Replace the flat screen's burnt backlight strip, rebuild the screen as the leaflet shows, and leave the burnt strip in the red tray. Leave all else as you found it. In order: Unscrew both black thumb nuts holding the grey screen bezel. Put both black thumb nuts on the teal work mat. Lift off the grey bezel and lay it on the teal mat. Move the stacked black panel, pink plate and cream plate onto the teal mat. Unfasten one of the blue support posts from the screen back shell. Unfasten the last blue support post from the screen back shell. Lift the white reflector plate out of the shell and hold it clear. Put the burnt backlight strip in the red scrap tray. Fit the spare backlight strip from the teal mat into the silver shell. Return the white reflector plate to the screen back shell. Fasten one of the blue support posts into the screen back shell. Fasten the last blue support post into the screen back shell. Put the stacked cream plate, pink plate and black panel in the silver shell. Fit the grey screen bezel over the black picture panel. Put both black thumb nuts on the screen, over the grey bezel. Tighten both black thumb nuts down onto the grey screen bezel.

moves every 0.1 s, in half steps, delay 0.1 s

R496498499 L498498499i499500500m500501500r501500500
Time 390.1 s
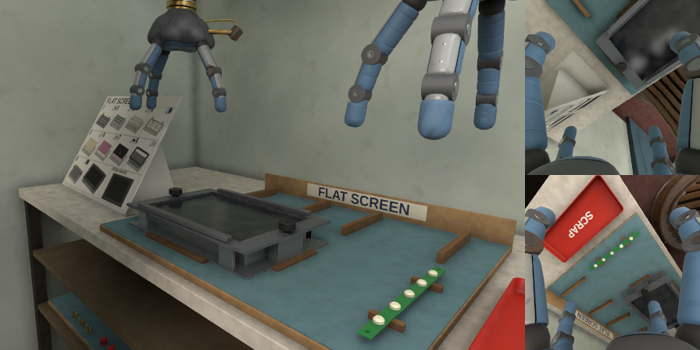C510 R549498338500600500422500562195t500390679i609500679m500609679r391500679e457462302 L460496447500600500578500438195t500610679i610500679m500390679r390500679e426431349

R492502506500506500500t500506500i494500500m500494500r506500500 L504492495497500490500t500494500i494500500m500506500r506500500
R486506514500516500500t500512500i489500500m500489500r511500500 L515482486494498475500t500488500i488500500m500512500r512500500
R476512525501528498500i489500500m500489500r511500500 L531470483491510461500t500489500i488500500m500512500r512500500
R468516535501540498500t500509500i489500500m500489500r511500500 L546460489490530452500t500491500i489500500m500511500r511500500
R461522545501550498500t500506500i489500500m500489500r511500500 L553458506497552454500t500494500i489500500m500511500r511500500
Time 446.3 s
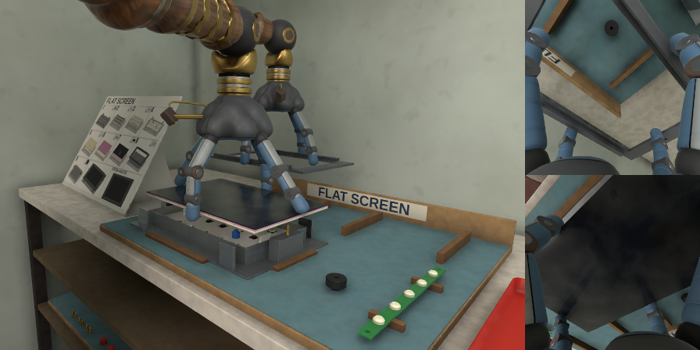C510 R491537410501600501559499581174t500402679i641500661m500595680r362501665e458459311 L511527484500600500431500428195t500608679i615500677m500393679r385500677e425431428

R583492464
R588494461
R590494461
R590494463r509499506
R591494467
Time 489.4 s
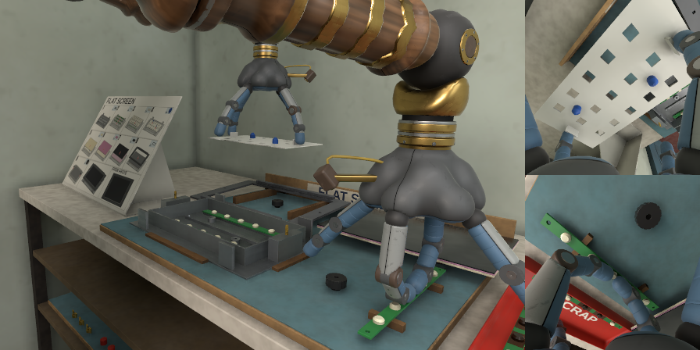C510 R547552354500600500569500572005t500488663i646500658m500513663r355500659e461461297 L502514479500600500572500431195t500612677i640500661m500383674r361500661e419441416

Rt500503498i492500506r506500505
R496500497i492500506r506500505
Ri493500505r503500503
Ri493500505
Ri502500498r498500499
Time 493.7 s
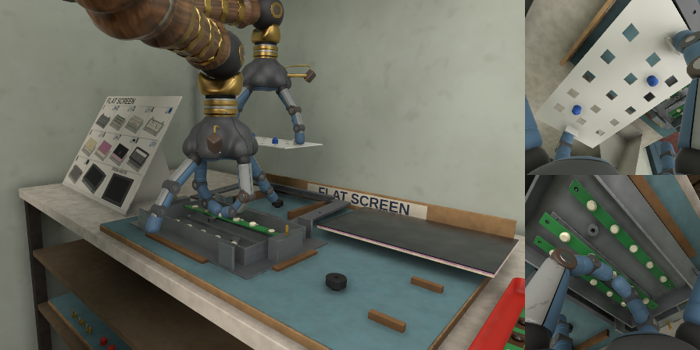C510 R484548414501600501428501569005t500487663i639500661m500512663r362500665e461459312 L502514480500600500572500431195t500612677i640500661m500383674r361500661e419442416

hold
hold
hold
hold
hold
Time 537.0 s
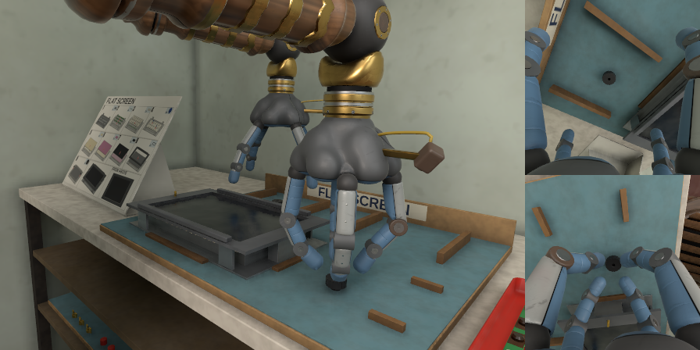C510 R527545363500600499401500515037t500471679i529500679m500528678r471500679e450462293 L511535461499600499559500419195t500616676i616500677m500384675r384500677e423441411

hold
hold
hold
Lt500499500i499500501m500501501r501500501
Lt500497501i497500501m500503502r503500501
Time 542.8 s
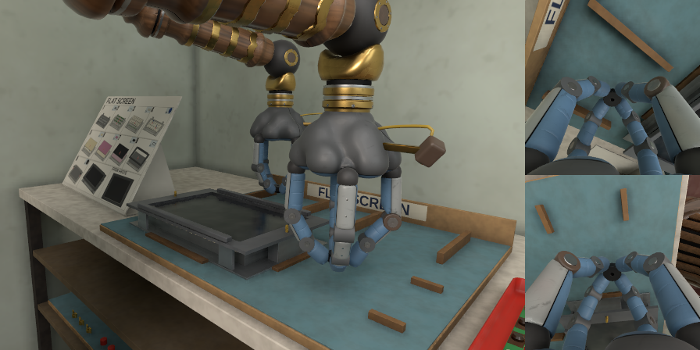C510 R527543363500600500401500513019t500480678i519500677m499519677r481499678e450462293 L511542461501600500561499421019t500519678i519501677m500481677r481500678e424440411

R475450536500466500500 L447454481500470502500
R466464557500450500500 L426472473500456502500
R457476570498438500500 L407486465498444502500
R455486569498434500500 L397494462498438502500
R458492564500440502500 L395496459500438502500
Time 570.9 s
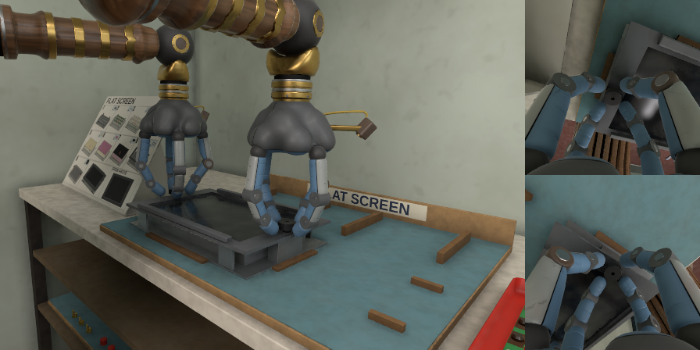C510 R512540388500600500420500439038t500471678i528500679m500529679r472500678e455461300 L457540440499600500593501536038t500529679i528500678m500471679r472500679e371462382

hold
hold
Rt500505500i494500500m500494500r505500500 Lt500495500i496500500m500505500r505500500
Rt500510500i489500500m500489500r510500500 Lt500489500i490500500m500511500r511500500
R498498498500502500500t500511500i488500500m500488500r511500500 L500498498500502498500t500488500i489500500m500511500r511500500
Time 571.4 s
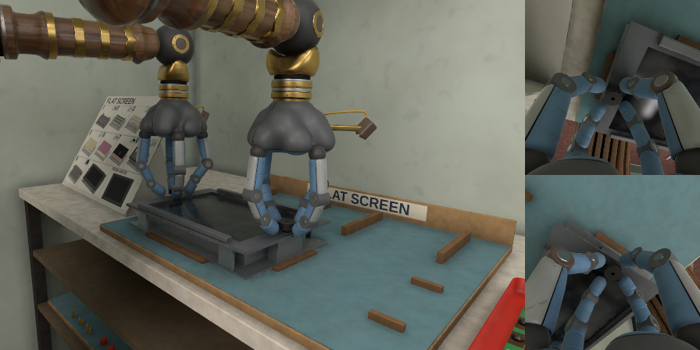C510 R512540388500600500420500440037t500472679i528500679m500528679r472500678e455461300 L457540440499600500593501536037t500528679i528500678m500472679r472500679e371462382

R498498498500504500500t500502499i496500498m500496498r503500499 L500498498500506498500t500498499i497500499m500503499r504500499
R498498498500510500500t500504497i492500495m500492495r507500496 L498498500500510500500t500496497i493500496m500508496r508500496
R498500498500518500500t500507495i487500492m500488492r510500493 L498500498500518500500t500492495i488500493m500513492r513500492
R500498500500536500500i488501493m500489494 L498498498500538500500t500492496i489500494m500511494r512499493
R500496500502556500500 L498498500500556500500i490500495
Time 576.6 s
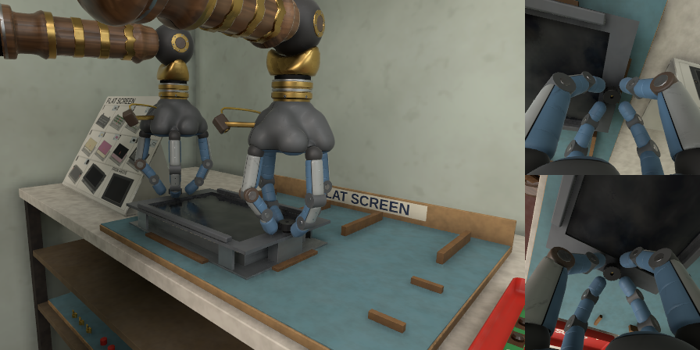C510 R512540387500600501582500558037t500472679i528500679m500529679r472500679e454461300 L457539440500600500405500468037t500528679i529500679m500471679r472500679e370462382

R498498500500410498500 L498498498500410500500
R498500500498408500500 L498498500500410500500
R498498500498408500500 L498500500500408500500
R498498498500410500500 L500500498500408500500
R500498498500410498500 L498498498500410500500
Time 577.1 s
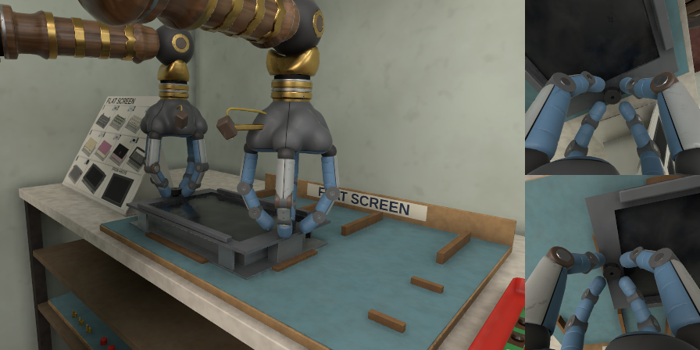C510 R512540388500600500506500600038t500471679i528500679m500529679r472500679e455461300 L457540440499600500466500406037t500528679i529500679m500471679r472500679e371462382

R500498498500410498500 L498496500500410498500
R498498498500410500500 L498498498500410498500
R498498498500408500500 L498500498500410500500
R498500500500408498500 L498498498500408500500
R498500500500410498500 L500498500500408500500
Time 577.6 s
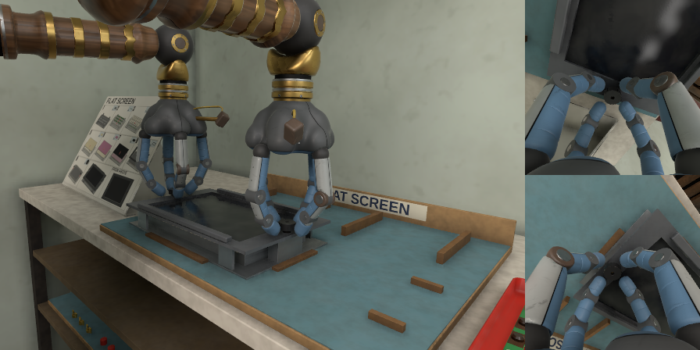C510 R512540387500600501426499568038t500471679i528500679m500529679r472500679e454461300 L456539440500600500552500414037t500528679i529500679m500471679r472500679e371462381

R498498498498410500500 L498498500500410500500
R498498498498408500500 L498498498502410500500
R498498500500408498500 L498498498502408500500
R498498498500410498500 L498498500500408500500
R500498498500410500500 L498498498500410500500
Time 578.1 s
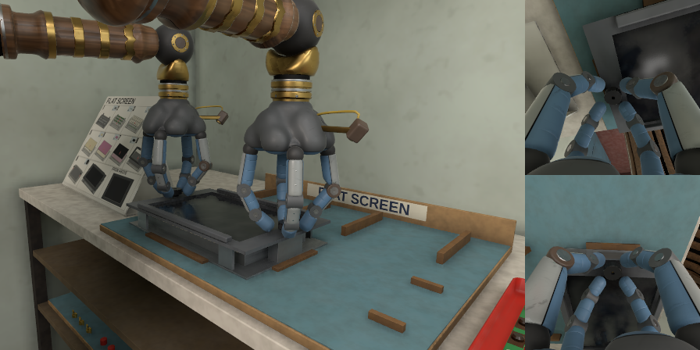C510 R512540388500600500401501485038t500471679i528500679m500529679r472500679e454461300 L456539440500600500599500487037t500528679i529500679m500471679r472500679e371462381

R500500498500416500500 L500500498500416500500
R498500498500448500500 L500500498500448500500
R498498500
hold
L498498500
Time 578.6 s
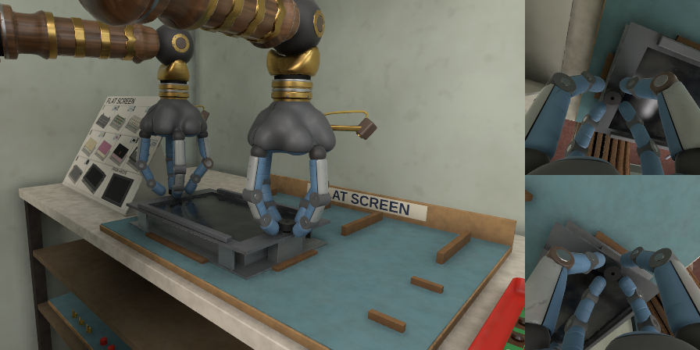C510 R512540387500600500420500439038t500471679i528500679m500529679r472500679e455461300 L457539440500600500593500536037t500528679i529500679m500471679r472500679e371462381

hold
hold
hold
L500500498
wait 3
Rt500506500i494500500m500495500r506500500 Lt500494500i494500500m500505500r505500500
Rt500511500i488500500m500489500r511500500 Lt500489500i489500500m500511500r511500500
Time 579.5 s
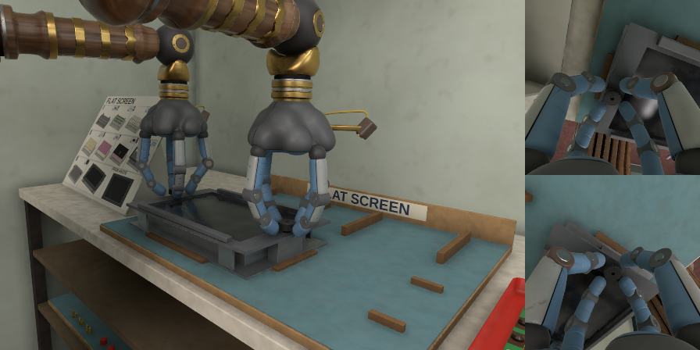C510 R512540388500600500420500440037t500472679i528500679m500529679r472500679e455461300 L457540440500600500594500535037t500528679i529500679m500471679r472500679e371462382

Rt500511500m500489500r511500500 L498500500500502500500t500489500i488500500m500512500r512500500
R498498498500504500500t500503499i495500498m500496499r505500498 L498500500500504500500t500496498i494500497m500506497r506500497
R498500498500510500500t500505496i491500494m500492495r509500494 L498500498500510500500t500493495i490500493m500511493r511500493
R498500498500518500500t500509493i485500490m500486491r515500490 L498500498500518500500t500489492i484500489m501517489r517500489
R498498498500538500500t500508496i488500493m500490494r511500494 L498498500500536500500t500490495i487500493m501514493r514500493
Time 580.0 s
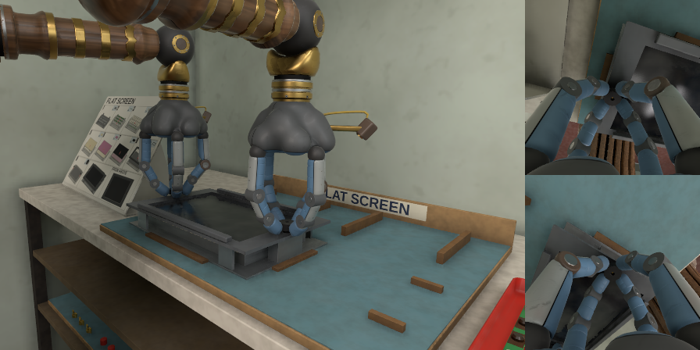C510 R512540387500600500417500444022t500479678i521500679m500521678r480500678e455461300 L457540440500600500596501529021t500520678i520500678m500479678r479500678e371462382

R498496498500558500500 L498496500500556500500t500493497i490500496m500511495r511500495
R498496498502574500500i488501494m499490495 L498496500500574498500t500493496i490500495m500511494r512500494
R498496498502586500500t500509495i486502492m498488493r513498493 L498496500500586498500t500490495i487500494m500514493r514500493
R498496500500590500500t500510494i484503491m498486492r515498491 L498496500500592500500t500489494i486500492m501516491r516499491
R498496500500592500500 L498496500500592500500i485500492
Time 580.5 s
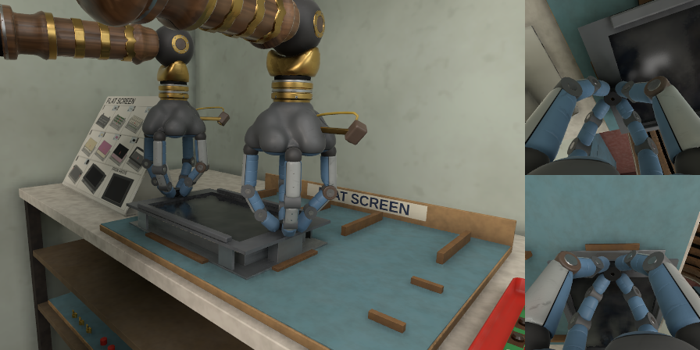C510 R512540387500600501400500499020t500480678i520499678m501520678r480501678e454461300 L457540440500600500596500473021t500520678i520501678m499480678r479501678e371462381

R498496500500592500500r515497492 L498496500500592500500m501515492r516499491
R498496500500592500500 L498496500500592500500i486500492
R498496500500592500500 L498496500500592498500
R498496500502592500500 L498496500500592498500
R498496500502592500500 L498496500500592500500
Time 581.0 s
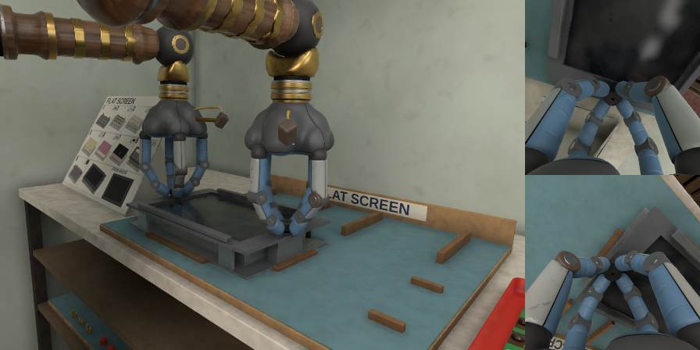C510 R512541387501600500444500583020t500481678i520499678m501520677r481501678e454461300 L457540440500600500530500405020t500520678i520499678m498480678r480502678e371462381

R498496500500592502500i485504492m497486493r514496492 L498496500500592500500i486503492m503515492r516496491
R498496500500592502500 L498496500500592500500
R498496500502592500500 L498496500500592500500i486506492m505514492r515493492
R498494500502592500500i485506492m496487493r514494492 L498496500500592500500
R498494500500592500500t500509495i486506492m495488493r513494493 L498496500500592500500i486507492m507513492r514492492
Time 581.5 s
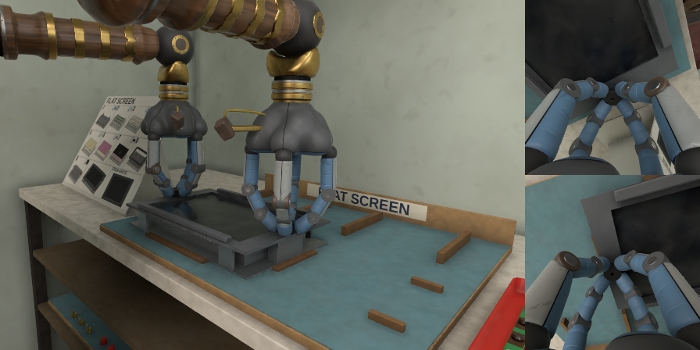C510 R512541387500600500530499595019t500481677i519498678m502519677r481501678e454461300 L457540440500600500445499417019t500519678i520498678m497481678r481503677e371462381

R498496500500592500500m495488493 L500496500500594500500
R498496500502594500500m495487492r514494492 L500496500500594500500i485508492
R498496500502594500500t500508496i488506494m494490494r512493494 L498496500500592498500
R498496500500592500500t500507496i490507495m494492495r510493494 L498496500500592498500
R498496500500592500500t500508496i489507494m494490495r512492494 L498496500500592500500
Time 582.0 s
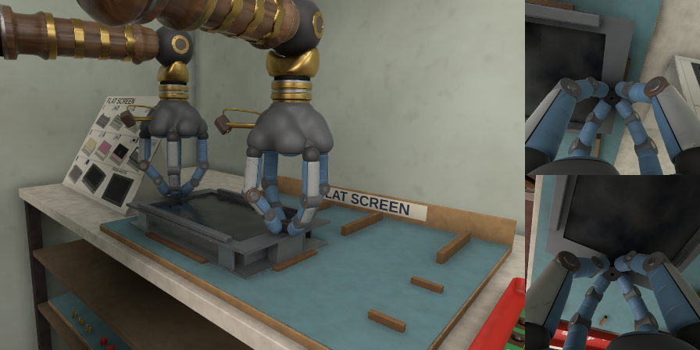C510 R512541387500600501590500544019t500481678i519499677m502519677r481501678e454461300 L457540440500600500402500483019t500519678i520498678m498481677r481501677e371462382

R498496500502594500500t500509495i487507493m494488493r514492492 L500496500500594500500i486509492m507513493r513493493
R500496500502594500500t500510495m493487493r515492492 L500496500500594500500
R500496500500594500500i486508492r515491491 L498496500502594500500t500489494i486511492m510513493r513491493
R498496498500588500500i487510492m490487492r515488491 L498496498500588498500
R496498497500554500500 L497496495500554500500i483515491m513512493r511489494
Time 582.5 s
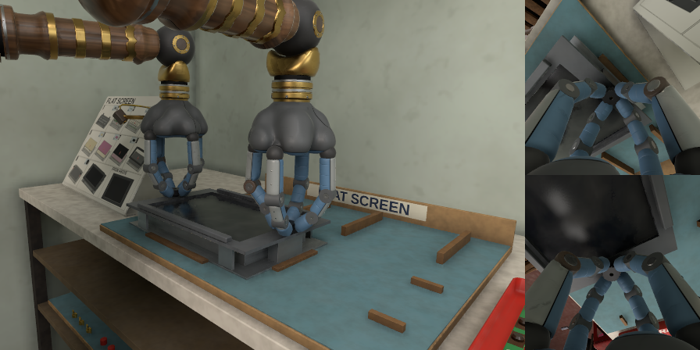C510 R512540388500600500587500450019t500480678i517501677m504519677r479505678e454461301 L457540440500600500431500572017t500519678i521494678m495482677r483501677e371462382

R496498497t501511494i489504494m491489494r517488491 Lt499489494m514510495r509496495
R498498498502504500500 L494498499500504500500
Lt499488493i481509489m515512493
L496498497
R498498500t500508495i491503495m496491495r512496493 Lt499489493i482506489r510498494
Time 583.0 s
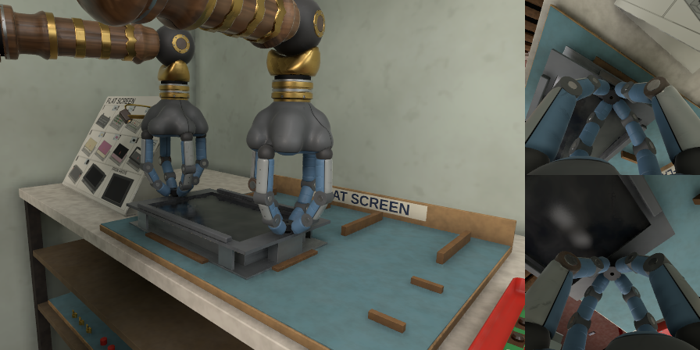C510 R512540387500600501578500438019t500481678i519501677m499519677r480499678e454461300 L457540440500600500442500582019t500519678i520502678m500481678r482498677e371462382

R498498500500500500500t500503499i497501499m499497499r504498498 Li483506490m506513492
R498498500500498500500t500499500i501500500m500501500r499500500
R498498500500490500500t500499500i501500500m500501500r499499500 Li484505491m504513493r511499495
R498498498500480500500t500498500i502500500m500502500r498499500
R498498498500460500500t500498500i502500500m500502500r498499500
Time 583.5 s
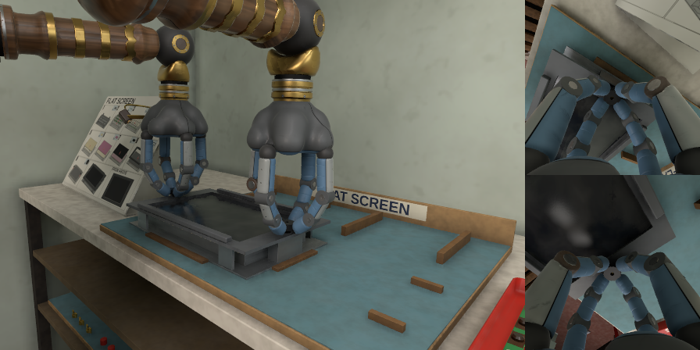C510 R512540388500600501582500443022t500479678i520501678m500521677r478500679e454461300 L457540440500600500442500582019t500519677i520502678m502481677r482498677e371462382

R498500498500440498500t500494500i506500500m500506500r494500500
R498500500500426498500t500494500i506500500m500507500 Lm504513493r511500494
R498498500498416500500i506499501m500505501r495501500
R498498498498412500500 Li483504491m503513493
R498498498500418500500t500499500m500501501
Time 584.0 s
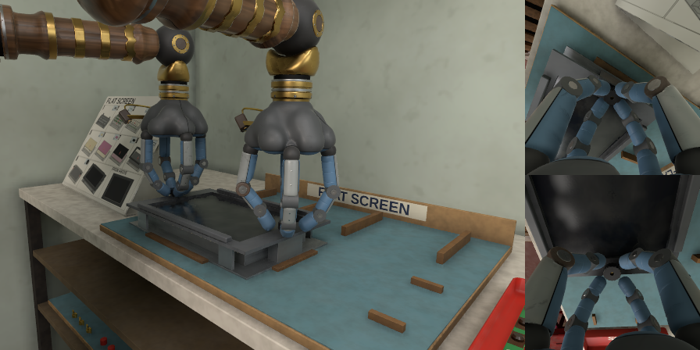C510 R512540388500600500600500506036t500472678i527501678m500528678r472500678e454461300 L457540440500600500442500582019t500519678i520502678m502481677r482499677e371462382

R498498498500450500500
Lm503513493r511501494
hold
Ri501500500
Rt500502500i498500500m500498500r502500500 Li483503490m502512493r511502494
Rt500507500i492500500m500493500r507500500
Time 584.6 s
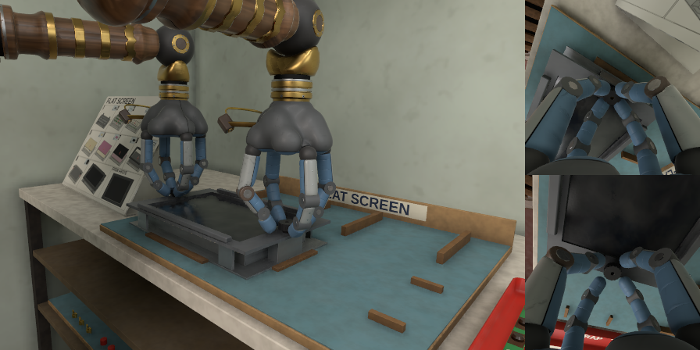C510 R512540387500600500593500536037t500472678i528500679m500528678r472500678e454461300 L457540440500600500442500582019t500519678i520502678m502481677r482499677e371462382

Rt500511500i489500500m500489500r511500500
R498498500500502500500t500504500i497500500m500497500r503500500
R498498500500504500500t500503498i494500497m500494497r506500497
R500500500500510500500t500505496i490500494m500490494r510500494
R500498500500518500500t500507496i488500494m500488494r512500494
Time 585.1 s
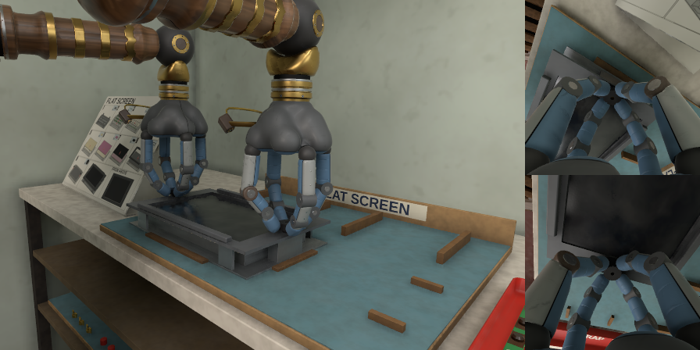C510 R512540387500600500594500534022t500479678i521500678m500521678r479500678e454461300 L457540440500600500442500582019t500519678i520501678m501481677r481499677e371462382

R498496498502536500500i490500495m500490495r510500495
R498496500502556500500m500492496 Li483502491m501512494r511503495
R498496500500574500500i491502495m498492496r509498496
R498496500500588500500i491504495
R498496500500592500500i491507496m494492496r508493496
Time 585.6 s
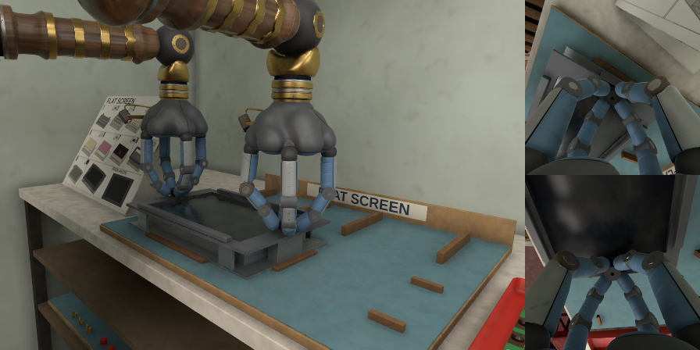C510 R512540387500600500599500483020t500480677i519496677m504519677r481504677e454461300 L457540440500600500442500582019t500519678i520501678m501481677r481500677e371462382

R498498498500586500500i491508495m491491495r510490495
R496498497500552500500t500507496i490509494m490490494r512487493
R496498499500518500500t500509495i489504494m492489494r514485492
Rt500509495i487504493m495487493r515491491
hold
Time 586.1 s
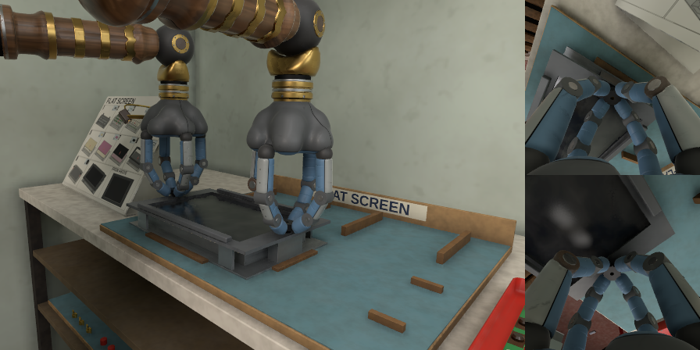C510 R512540387500600500578500437019t500480677i519499677m501519677r480501677e454461301 L457540440500600500442500582019t500519678i519501678m501481677r481500677e371462382

Rt500507497i490504495m496491495r511496494 Lt501491496i487502493m500509496r508503496
Rt500502499i497501498m499497498r504498498 Lt500497499i495501498m500503499r503501499
R498494500t500499500i501500500m500501500r499500500 L498494500t500501500i501500500m500499500r499500500
R498482498t500498500i501500500m500501500 L498480500i501500500m500499500r499500500
R498468498t500498500i502500500m499501500r498499500 L498466500t500502499i502500499m500498499r498500499
R498460498t500497500i502500500m500502500r498500500 L501462494t500503499i502500499m500498499r498500499
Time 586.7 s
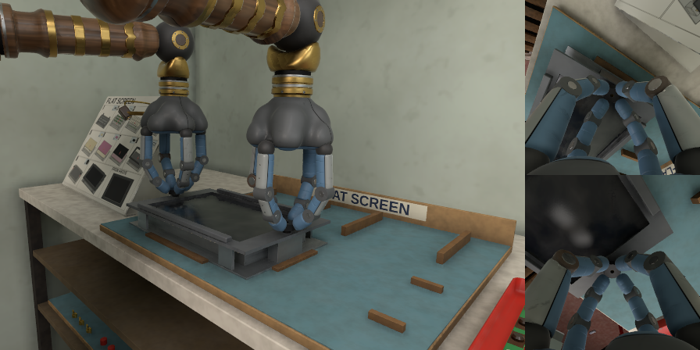C510 R512539387500600500578500437022t500479677i520499677m501521677r479501678e454461300 L457538440500600500443500582022t500520678i521501679m501479678r480499678e370462382

R496460497500500500500t500492501i509500501m499509501r491499501 L506462491t500508500i509500500m500492500r491500500
R498458498t500486501i515501501m499515501r486499501 L512456488t500514501i514499501m500486501r486500501
R500454498t500487501i514501501m499514501r486499501 L515452484t500513502i514499501m500486502r485500502
R500454500i510501501m500510501 L515456484t500509501m499489501
R498460500i505500501m500505501 L513462486
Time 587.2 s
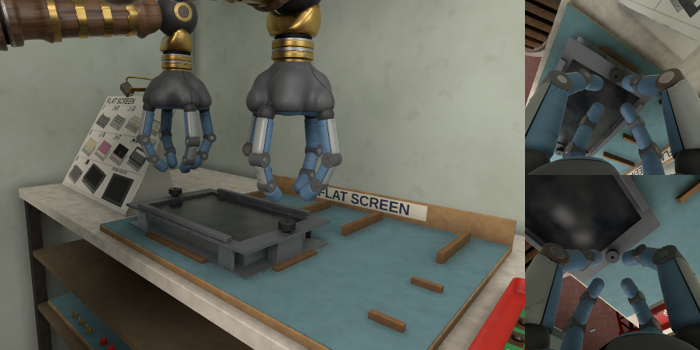C510 R512527387500600501578500437047t500466678i532500678m500532678r467500678e454461300 L459526438500600500443500582046t500534678i533500678m501468678r468499678e371462382

R498476498 L506478491
L501492496t500501500i501500500
Ri501500500
hold
hold
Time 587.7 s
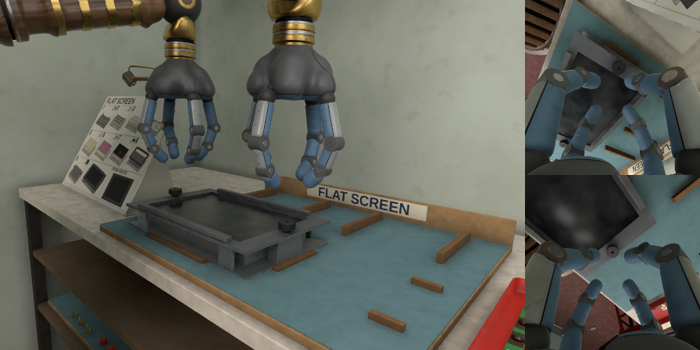C510 R512522387500600500578500437055t500463679i537500679m500537679r463500679e454461300 L461521436500600500443500582056t500538679i538500679m500462678r463499679e372462382

hold
hold
hold
hold
hold
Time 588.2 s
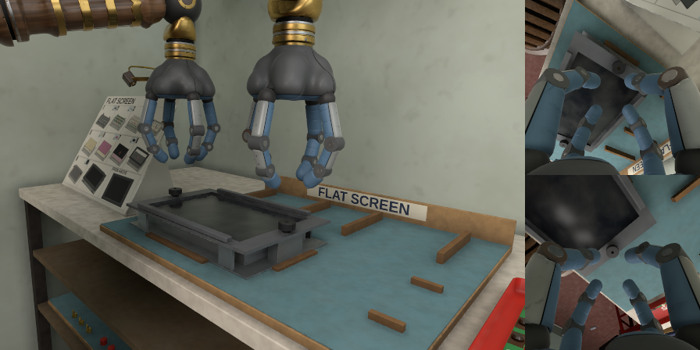C510 R512522387500600500578500437055t500463679i538500679m500537679r463500679e454461300 L461521436500600500443500582056t500538679i538500679m500462678r463499679e372462382

done
